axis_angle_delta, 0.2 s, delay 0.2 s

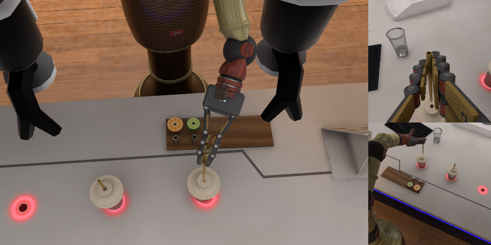R 853 -90 1243, 69 -51 -52, -60 -80 0, 6. Camera 1152 -216 2049, -45 11 -89, 27 96 -2

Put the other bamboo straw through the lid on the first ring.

position: -0.5 0.4 -2.0; rotation: -0.12 0.91 -0.41 0.1; gripper: 0.0
